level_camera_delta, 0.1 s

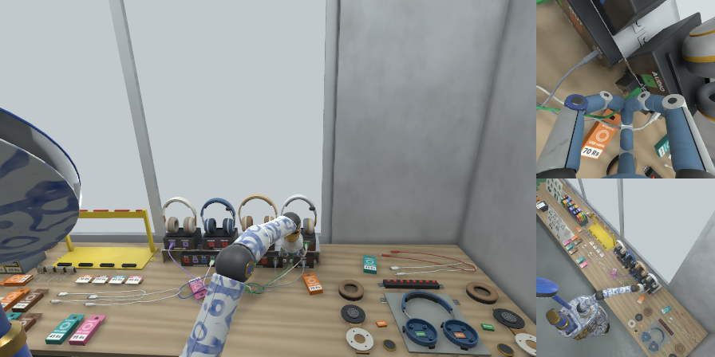R 74 682 1003, 7 84 53, 90 -28 33, 1, tips 0 -9 134, 6 3 130, -7 6 135. Base. Camera 784, -1 33 94, 100 4 0

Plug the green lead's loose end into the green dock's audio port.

R500500494500500500499t500505497i499500500m507493494 B500500500
